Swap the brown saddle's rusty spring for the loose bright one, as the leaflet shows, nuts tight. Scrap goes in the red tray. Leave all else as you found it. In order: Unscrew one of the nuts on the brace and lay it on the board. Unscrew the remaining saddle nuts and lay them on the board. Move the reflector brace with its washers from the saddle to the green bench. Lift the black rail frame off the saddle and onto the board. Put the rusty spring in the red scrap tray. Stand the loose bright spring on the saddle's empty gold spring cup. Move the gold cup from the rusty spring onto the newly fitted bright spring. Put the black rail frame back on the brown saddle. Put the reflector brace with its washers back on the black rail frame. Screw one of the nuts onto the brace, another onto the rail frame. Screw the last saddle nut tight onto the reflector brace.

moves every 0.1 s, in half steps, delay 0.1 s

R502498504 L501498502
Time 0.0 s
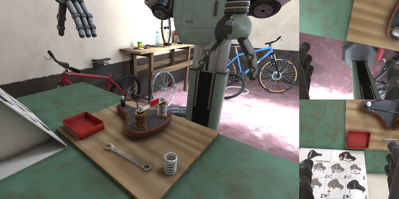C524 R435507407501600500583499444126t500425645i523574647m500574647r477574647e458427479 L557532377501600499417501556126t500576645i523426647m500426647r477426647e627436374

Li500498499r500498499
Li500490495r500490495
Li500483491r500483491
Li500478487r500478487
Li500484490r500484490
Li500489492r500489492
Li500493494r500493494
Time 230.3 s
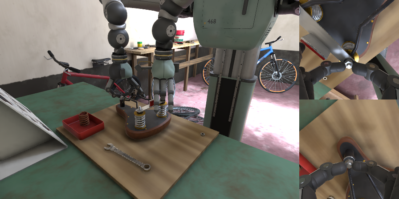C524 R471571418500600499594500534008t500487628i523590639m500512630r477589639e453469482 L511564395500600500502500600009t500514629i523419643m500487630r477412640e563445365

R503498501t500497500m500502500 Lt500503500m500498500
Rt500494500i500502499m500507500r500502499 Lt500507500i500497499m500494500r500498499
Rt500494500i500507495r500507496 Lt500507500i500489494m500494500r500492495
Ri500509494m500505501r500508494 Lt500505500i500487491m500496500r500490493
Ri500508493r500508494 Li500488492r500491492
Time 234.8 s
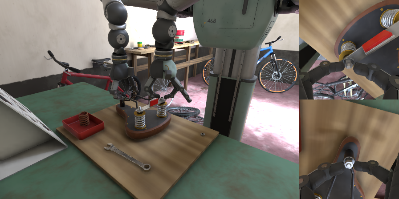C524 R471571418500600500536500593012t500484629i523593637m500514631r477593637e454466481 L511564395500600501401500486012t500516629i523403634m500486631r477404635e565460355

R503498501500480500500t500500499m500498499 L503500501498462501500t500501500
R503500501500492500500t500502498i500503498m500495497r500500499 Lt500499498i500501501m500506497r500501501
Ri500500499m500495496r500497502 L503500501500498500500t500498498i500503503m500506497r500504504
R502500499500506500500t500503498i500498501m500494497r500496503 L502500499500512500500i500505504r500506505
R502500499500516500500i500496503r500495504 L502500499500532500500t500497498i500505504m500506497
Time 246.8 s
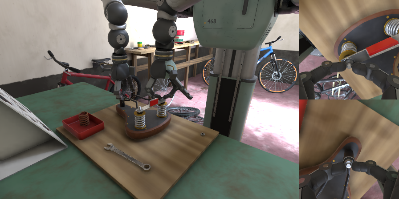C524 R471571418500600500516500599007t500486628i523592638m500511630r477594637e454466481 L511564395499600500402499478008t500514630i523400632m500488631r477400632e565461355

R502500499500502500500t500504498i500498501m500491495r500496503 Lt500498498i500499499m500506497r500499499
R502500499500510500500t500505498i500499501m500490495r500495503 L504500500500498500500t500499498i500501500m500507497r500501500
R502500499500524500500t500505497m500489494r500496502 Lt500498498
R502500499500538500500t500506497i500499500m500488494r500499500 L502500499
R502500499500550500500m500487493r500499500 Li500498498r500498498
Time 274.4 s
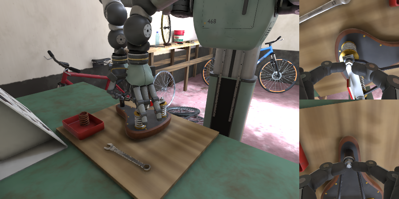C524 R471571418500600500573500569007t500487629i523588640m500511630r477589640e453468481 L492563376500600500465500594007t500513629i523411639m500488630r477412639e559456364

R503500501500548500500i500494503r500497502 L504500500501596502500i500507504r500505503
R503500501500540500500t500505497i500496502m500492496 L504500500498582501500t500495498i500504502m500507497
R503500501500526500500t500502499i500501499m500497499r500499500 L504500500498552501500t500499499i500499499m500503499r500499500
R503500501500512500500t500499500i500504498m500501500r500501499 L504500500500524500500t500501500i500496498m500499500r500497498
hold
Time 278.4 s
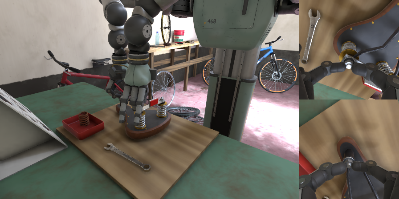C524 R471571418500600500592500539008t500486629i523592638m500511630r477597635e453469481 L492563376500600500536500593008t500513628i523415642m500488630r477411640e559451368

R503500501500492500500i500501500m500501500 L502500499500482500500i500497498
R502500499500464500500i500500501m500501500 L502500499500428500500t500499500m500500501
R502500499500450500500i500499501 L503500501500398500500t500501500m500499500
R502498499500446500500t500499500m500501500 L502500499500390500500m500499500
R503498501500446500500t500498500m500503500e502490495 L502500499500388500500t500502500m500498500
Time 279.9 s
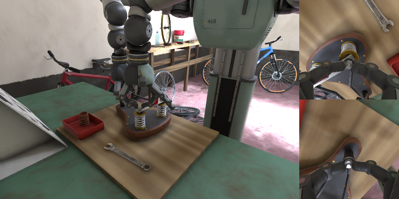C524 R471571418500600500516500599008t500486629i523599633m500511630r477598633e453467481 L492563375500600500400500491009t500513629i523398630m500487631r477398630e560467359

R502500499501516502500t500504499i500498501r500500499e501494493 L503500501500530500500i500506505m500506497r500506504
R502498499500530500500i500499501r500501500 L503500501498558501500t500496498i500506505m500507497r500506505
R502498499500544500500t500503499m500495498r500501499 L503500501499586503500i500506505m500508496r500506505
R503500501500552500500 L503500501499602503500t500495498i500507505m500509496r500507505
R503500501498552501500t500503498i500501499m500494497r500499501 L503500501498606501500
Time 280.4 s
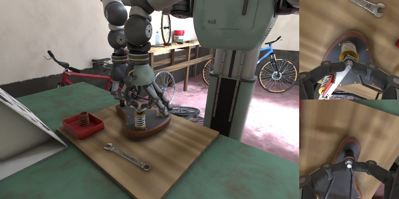C524 R471571418500600500541500591007t500487629i523595636m500512630r477596635e454467481 L492563376499600500409499541009t500513629i523407637m500487631r477405636e560463360

R503500501498554501500t500504498i500499501m500493497r500495503 L503500501498608501500t500494497m500510495
R503500501500554500500i500497502m500492496r500494504 L504500500500606500500i500504503r500505503
R503500501500554500500t500505497i500496503m500491496 L504500500500606500500i500505503m500511494r500507504
R503500501500552500500t500506497i500496503m500491495r500493504e499502498 L504500500499606503500e496482513
R503500501500550500500i500495503m500490495r500493504 L504502500499600503500t500494496i500501500r500505503
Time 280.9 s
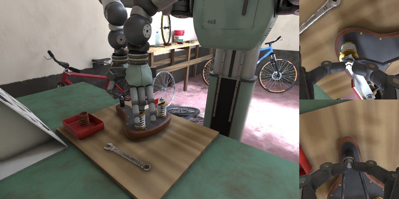C524 R471571418499600500580501560007t500487629i523593637m500512630r477591638e453469481 L492563376500600500486500599008t500513629i523414642m500487631r477415642e559455365

R503500501500544500500 L504502500500588500500i500501500m500510495r500504502
R503500501500532500500t500503499i500499500m500495498r500500501 L504500500500564500500t500497499i500499500m500505498r500501500
R503500501500516500500t500499500i500504498m500499500r500505497 L504500500500532500500t500500501m500500501r500498499
R503500501500506500500i500503498m500501500 L506500499500512500500t500501500m500499500
Rr500502498
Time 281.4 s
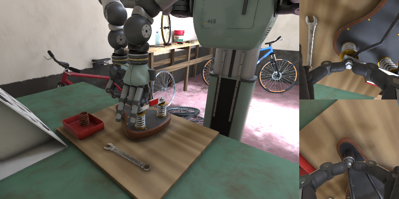C524 R471571418500600500594500534008t500487629i523591638m500512630r477589640e453469481 L492563376500600500544500590009t500513629i523414642m500487631r477418643e558451368

Rt500498500i500501500m500502500r500497501 Lt500502500m500498500
Rt500497500m500503500r500497501 L502500499t500503500i500499499m500498500
R503498501t500493500i500502499m500507500r500506495 Lt500507500i500497498m500494500r500498499
Ri500505496r500511493 Lt500508500i500495497r500490493
Ri500507494r500521485 Lt500506500i500487491r500488492
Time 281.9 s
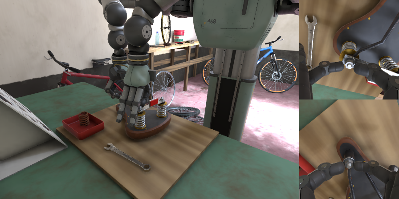C524 R471572418500600500594500534016t500482629i523593637m500516630r477582644e453470482 L492564375500600500544500590017t500518629i523415643m500483631r477415642e559451368

Ri500505496r500516489 Lt500503500i500489492r500488492
R503498501500490500500 L503498501501478502500i500488490r500490492
R503498501500468500500r500506495 L501498502500434500500i500492493r500493494
R502498499500452500500t500504500i500505495m500497500r500504496 L503498501500402500500t500495500i500493494m500503500r500496496
R503498501500446500500t500502500m500499500e502492495 L502498499500390500500t500498500m500502499
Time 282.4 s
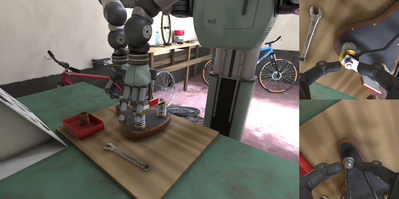C524 R471572418500600500588500548023t500479629i523599633m500519630r477601631e453469482 L492563376500600500513500599024t500522629i523400631m500480631r477402633e559452367

R503498501500446500500t500504499i500502498m500496499r500499500 L502498499502390499500t500496499i500501501m500505498r500497498
R502498499500444500500t500502500i500504497m500499500r500502498 L503500501502388499500t500499500i500499499m500502500r500496496
R503500501501444502500t500499500m500499500 L503498501501388497500t500501500m500501500
R503498501501446502500t500502499i500502498m500496498r500503497 L503498501501388497500t500498499i500502502m500504499r500499499
R503498501500448500500t500501501i500502498m500498501r500504496 L503498501500390500500t500499500i500499499m500502500r500498498
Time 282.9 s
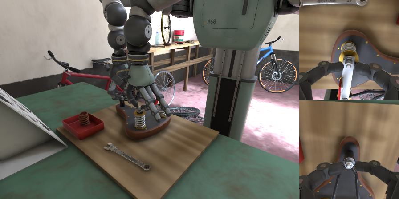C524 R471572418500600500552500586017t500482628i523601630m500517630r477598633e453468481 L492563376500600500421500561018t500519629i523398629m500484630r477399630e560461361

R503498501500448500500t500504501m500496501r500504496e502490495 L503500501500390500500t500496501m500504501r500499499
R503498501500454500500t500504501m500497502 L503498501502408499500t500496501i500499499m500501501
R504496498500472500500t500504500m500496500 L503498501500448500500t500496501m500499501e496506504
R502498499500488500500t500504500m500495500 L503500501499482498500t500496500
Rt500504500m500499500 L501498502500496500500t500496500e494492510
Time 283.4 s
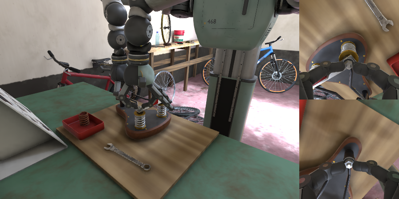C524 R471572418500600500517500599009t500486629i523602629m500513631r477598633e454466481 L492563375499600500400499491012t500515629i523399631m500486631r477398629e561467358

R503500501500504500500t500500499m500498499 L503500501500506500500t500496500e498490505
R503500501501512502500t500502498i500498502m500494497r500503497 L504498500500526500500t500496500
R503500501500526500500i500494505m500494496r500501499 L504500500500552500500t500500499m500502499
R503498501500542500500t500503498m500494497r500500499 L504500500498582501500t500498498i500501500m500506497r500502502
R503498501500550500500i500495504r500500499 L505500502499600503500i500502502r500504503e497484508
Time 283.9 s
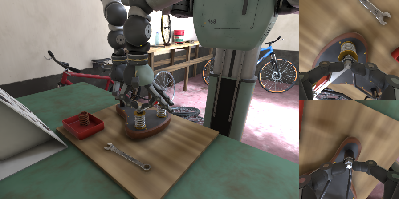C524 R471572418500600500530500595008t500486629i523599632m500512631r477596635e454466481 L492563375500600500402500517010t500512629i523399631m500485631r477398629e560464360

R503500501500552500500i500495504r500501499 L505498502501608502500i500503502r500505504
R503500501500554500500i500495503 L504500500501610502500i500502501r500506504
R503500501498554501500 L504500500498608501500i500501501m500504498r500504503
R503500501498554501500i500497502m500493497r500502498 L504500500498606501500t500497498m500505498r500503503
R503500501500552500500t500504498i500495503r500501499e500502496 L504500500499606503500t500496498i500499499r500503502e496482515
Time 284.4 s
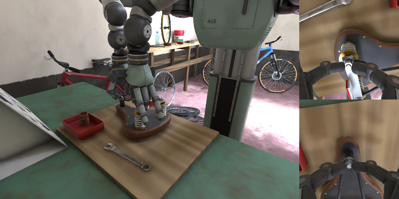C524 R471572418500600500572501569008t500486629i523592637m500512630r477593637e453468482 L492563376500600500462500592009t500513629i523406636m500486630r477404634e559457364

R503500501500550500500m500492496r500501500 L504500500499604503500i500501500r500505503
R502500499500546500500i500493504m500491496r500501499 L505500497501594502500t500496498i500502502m500506498r500507504
R503500501500536500500t500503499i500498501m500495498r500501499 L505500497500572500500t500498499i500500501m500503499r500502502
R503498501500520500500t500501500i500503498m500499500r500499500 L504500498500538500500t500499500i500499500m500501500r500497498
R503500501500496500500t500499500m500501500r500497502 L502500499500494500500t500501500i500499499m500499500r500495497
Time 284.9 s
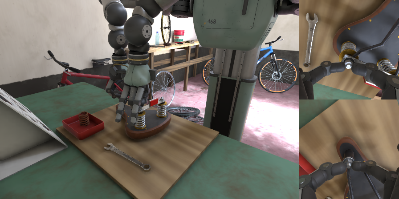C524 R471572418500600500593500536008t500486629i523586641m500511631r477592638e453469482 L492563376500600500541500591008t500513629i523405636m500487630r477409638e559451368

R502500499500470500500 L502500499500440500500m500498500
R503500501500452500500i500502499 L500500500500402500500m500499500
R503498501500446500500r500499501 L500500500500390500500m500499500
R502498499500444500500t500497500m500502500e502488495 L502500499500388500500t500501500m500499500
R502498499501444502500m500503500 L503498501500388500500m500499500
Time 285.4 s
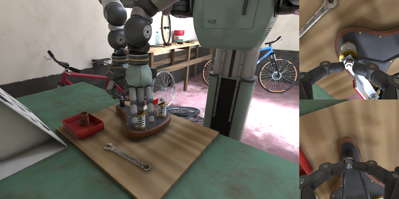C524 R471572418500600500576500565010t500485629i523591638m500513631r477589640e453469482 L492563376500600500473500596011t500514629i523405635m500486630r477405635e559455365

R503498501501444502500t500497500 L502498499502388499500m500501500
R503498501500446500500t500499500r500501500 L503498501502390499500t500502500i500498499m500501500r500498499
R503498501500446500500t500504500i500512491m500496500r500513489 L503498501501390497500t500497500i500493494m500502501r500492494
R503498501500446500500t500506500m500495500 L503498501501390497500t500495500i500493494
R504498500500454500500m500495500 L503498501500408500500t500495500m500499500
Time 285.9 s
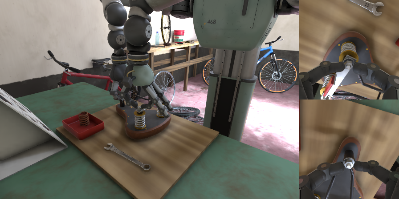C524 R471572418500600500533500594012t500484629i523596635m500514631r477593637e453467481 L492563375500600500403500525011t500514629i523401633m500486630r477400632e560465360

R504498498501474502500t500502500m500495500 L503500501500450500500t500496500m500499500
R503500501501488502500t500500499i500500499m500497498 L503500501500482500500t500501499m500503498
R503500501500496500500t500501498i500497503m500494496r500503498 L504500500500496500500t500500498i500503503m500507497r500502502
R503500501500504500500i500494505r500501499 L504500500500508500500i500506505r500504503
R502500499500514500500t500503498r500499500 L503500501500526500500t500499499m500505498r500505504
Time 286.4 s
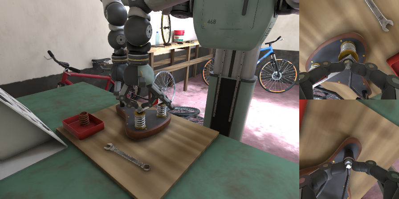C524 R471572418500600500516500599008t500486629i523601630m500511630r477598633e454467481 L492564376499600500400500492008t500512628i523398630m500486630r477398630e561468358

R502498499500526500500i500496503m500495498r500498501 L503498501498552501500r500504503
R502498499500540500500i500499500r500496503e500500496 L503498501498580501500i500505503m500504499r500506504
R502500499500550500500t500504499m500494498r500495504 L503500501498600501500t500498499i500505503r500506505
R502500499500554500500i500502499m500493497r500494504 L503500501501606502500t500497499i500506504m500505498r500506505
R503500501498554501500t500504498i500502499m500492496r500493504 L503500501501606502500i500505503m500506498r500507504
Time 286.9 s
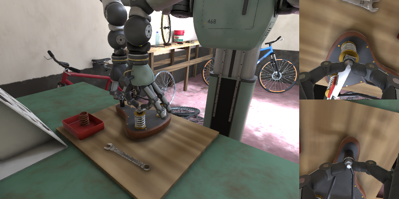C524 R471572418500600500547500588008t500486628i523592638m500511630r477594636e453467481 L492563376500600500417500555008t500512628i523407636m500487630r477406636e560464360

R503500501498554501500t500505498i500501499m500491496r500494504 L503500501499608503500t500496498i500504503m500507497r500502502
R503500501500554500500t500505497i500499501m500490495r500494504 L504500498498608501500i500505503r500501501
R502500499500554500500t500506497i500498502r500494503e500502496 L504500498498606501500t500495497i500505503m500508496r500504502
R502500499500552500500i500499501m500489494r500493504 L504500498501602502500t500494497i500507504m500509496r500503502
R503500501500546500500 L504500498501592502500
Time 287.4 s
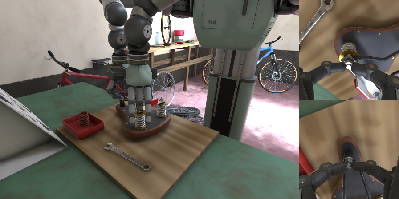C524 R471572418499600500584501554007t500486629i523591639m500511631r477584642e453469482 L492563376500600500501500600007t500512628i523414641m500487630r477412640e559455365

R503500501500536500500t500503498m500494497r500499501 L504500498498572501500t500497498i500502501m500505498r500498499
R503500501500520500500t500501500i500501499m500499500r500503499 L504500498498538501500t500499500i500497498m500501500
Rt500499500m500501500 L504500498500514500500t500501500m500499500r500499499
hold
Rt500498500i500501500m500502500r500501499 Lt500502500m500498500
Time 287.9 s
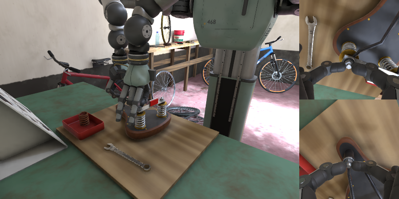C524 R471572418500600500594500534008t500486629i523590639m500512630r477585642e453470482 L492563376500600500544500590008t500513628i523415641m500487630r477411640e559451368

R501498502500500500500t500498500i500499501 L503500501t500502500m500498500
Rt500494500i500500501m500506500 Lt500506500m500495500
R503498501t500494500i500505496m500507500r500509494 Lt500509501i500492495m500495500r500493496
Ri500509493r500513491 Lt500507500i500488492r500490493
Ri500508494r500513491 Lt500504500i500487491r500489492
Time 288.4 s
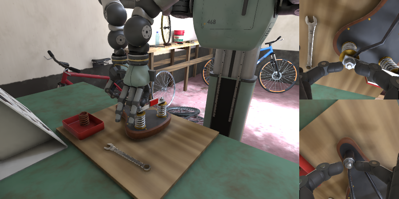C524 R471572418500600500594500534019t500481629i523592638m500517631r477589640e453470482 L492564376500600500544500590019t500519629i523411639m500483630r477408638e559451368

R502498499500496500500i500505496m500501500r500510492 L503498501500492500500t500501500i500490493r500492494
R502498499500476500500i500504496r500506495 L503498501500454500500
R503498501500456500500t500503500i500505495m500498500r500505496 L503500501500414500500t500496501i500496497m500501501r500497497
R503498501500446500500t500501501i500505496r500503498e502492495 L504500500502394499500t500498500i500499499m500500501
R503498501500444500500t500503500i500502498m500497499r500500501 L504498498502388499500t500497499i500501500m500503499r500499499
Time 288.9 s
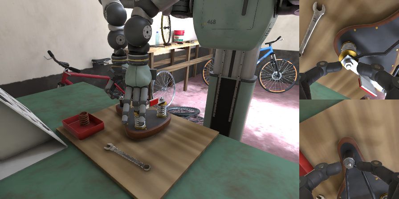C524 R471572418500600500584500554021t500480629i523600631m500519631r477602629e453470482 L492564376500600500502500600021t500520629i523398630m500481630r477400631e559454366

R504498498500444500500t500501500i500501499m500499500r500499500 L502498499500390500500t500499500i500500499m500501500r500497498
R503498501501446502500t500500499m500499500 L503498501499390498500t500501500i500499499m500501499
R503498501501446502500t500502499i500499501m500496498r500499501 L504498503501388497500t500498499i500501501m500504498r500498498
R503498501500444500500t500500501i500501499m500499500r500502499 L501498502500390500500t500500501i500499500m500501500r500498498
R502498499500444500500t500504501m500496501e501490493 L502498499500390500500t500496501m500504501r500499499
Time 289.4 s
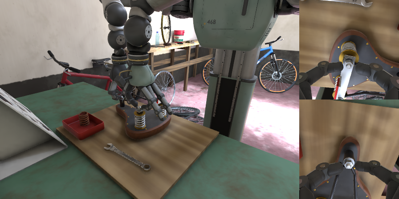C524 R471572418500600500546500589016t500482628i523602630m500516630r477602630e453468481 L492564376500600500414500552017t500519628i523398630m500484629r477398630e560463361

R502498499500450500500i500501499m500496501 L502500499502398499500t500496501m500503502
R504498500500466500500t500505500 L503500501500434500500t500495500m500504501
R504500503500484500500t500504500m500495500 L503500501500472500500t500496500m500499500
R503498501500494500500t500504500m500501500 L503498501500492500500t500496500m500499500e496496506
Rt500499499m500499499 L503500501500500500500t500496500e496488509
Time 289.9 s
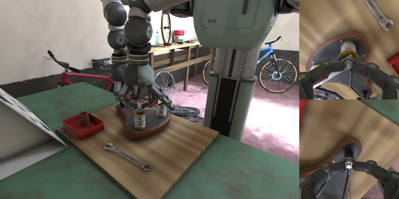C524 R471572418500600500515500599009t500486629i523602629m500512631r477603629e454466481 L492564376499600500400499492011t500514629i523397629m500486631r477397629e560468358

R503498501501508502500t500501498i500498502m500495497r500498501 L503498501500518500500t500496500e496488509
R503498501500520500500t500501498i500496503m500494497r500496503 L504498500500540500500t500500499m500503499r500501501
R504498500500536500500i500495504r500495504 L505498502498570501500t500499498i500502502m500507497r500504504
R502498499500548500500t500502499i500495504r500494505 L505498502498594501500i500504504r500506505
R502498499498554501500i500496503 L504498500501604502500t500498498i500505504r500506505
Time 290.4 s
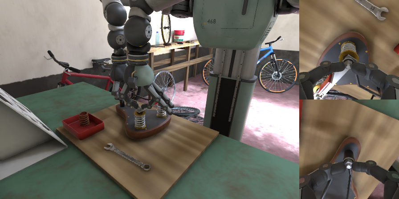C524 R471572418500600500534500594008t500486628i523598632m500511630r477599632e453467481 L492564376500600500405500531008t500513629i523398630m500486631r477399631e560464360

R502498499498554501500t500503499i500496503m500495498r500494505e500502500 L503500501501606502500i500504504
R502500499500554500500i500495504m500494497r500494505 L503500501499608503500i500503503r500504503
R502498499500556500500t500504498i500495504m500493497r500494504 L504500500499608503500t500497498i500504503r500505503
R502498499500554500500i500494504m500492496r500497502 L504500500498606501500t500496498i500503502m500506497r500505504
R502500499500554500500t500505497i500493504m500491495 L504500500498604501500i500503502m500507497r500506504e492482520
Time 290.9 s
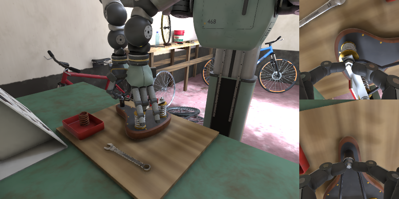C524 R471572418500600500576500565008t500486628i523592637m500512630r477590639e453468482 L492564376499600500474500597008t500513629i523405635m500487630r477407637e559456364

R502500499500548500500i500493504m500490495r500497502 L504500500500594500500t500495498i500505503r500507504
R502500499500540500500t500504498i500496503m500492496 L504500500501582502500t500496498m500506497r500503502
R502498499500526500500t500501499i500501499m500497499r500499501 L504500498501552502500t500499499i500501500m500502499r500498499
R503498501500508500500t500499500i500504497m500501500r500502499 L504500498500514500500t500501500i500497498m500499500r500495497
R503500501500480500500i500504497 L502500499500460500500
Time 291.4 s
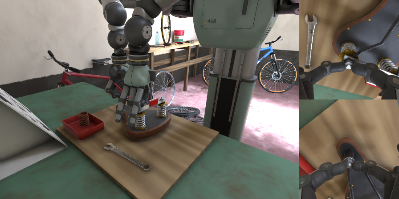C524 R471572418500600500594500535008t500486628i523586641m500512630r477588640e453470482 L492564376500600500542500591008t500513628i523409638m500487630r477410639e559451368

R502500499500456500500m500501500r500501499 L503500501500412500500m500499500
R502498499500446500500r500501499e502492495 L503498501500392500500
R503498501501444502500t500498500m500502500 L502498499500388500500t500502500m500499500
R503498501501446502500r500500499 L502498499502388499500m500499500
R503500501500446500500m500502500 L502498499502390499500t500502500
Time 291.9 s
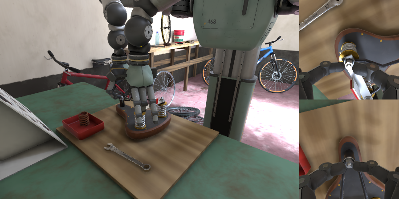C524 R471572418500600500571500570011t500485628i523590638m500513630r477591639e453468481 L492564376499600500461500592011t500515628i523406636m500486630r477408638e560457363

R503500501500446500500i500505497r500504497 L501498502501390497500i500499500r500499499
R503498501500446500500t500502501i500513491m500499501r500513490e502490495 L503498501501388497500t500499500i500492493m500502500r500489492
R503496501500446500500t500505500m500495500 L503498501500390500500t500495500i500492493m500505500
R504496500500448500500 L504498500500398500500
R504498500501464502500t500505500m500495500 L503500501500432500500m500499500
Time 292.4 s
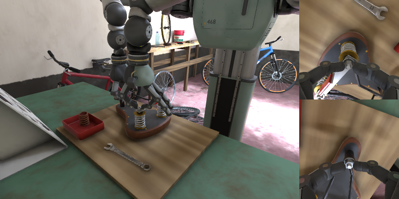C524 R471572418500600500528500596009t500486629i523601630m500513631r477600631e454467481 L492564376499600500401499513010t500514628i523400631m500486631r477400631e560466359

R503500501500484500500t500500499m500498499 L501500502499472498500t500500499i500499499m500502499
R503500501500494500500t500502498i500498501m500495497r500498502 Lt500499498i500502502m500506497r500503502
Ri500496503r500496503 L503500501500502500500i500503503r500506505
R503500501500504500500t500503498i500496504m500494497r500495504 L503500501501518502500t500499499i500504504
R503500501500508500500i500494505r500494504 L503498501501540502500t500498499i500506505r500504504
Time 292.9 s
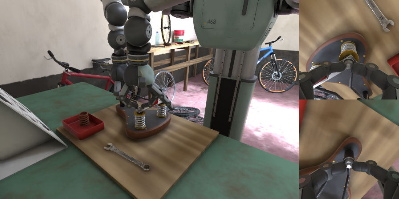C524 R471572418500600500516500599008t500486629i523600632m500512630r477599631e454466481 L492564376500600500400500493008t500513628i523399631m500487630r477401632e560468359

R503500501500512500500 L503498501500572500500i500506505m500506497r500506504
R503498501500516500500 L503500501498594501500t500496499i500506505m500507497r500506505
R503498501500518500500i500497502m500495498r500499502 L503500501499606503500t500496498i500507505m500508496
R503500501500518500500 L503500501499606503500m500509496r500506504
R502500499500518500500t500504498i500496502m500494497r500497503 L503500501498606501500t500495497i500503502m500510495r500502502
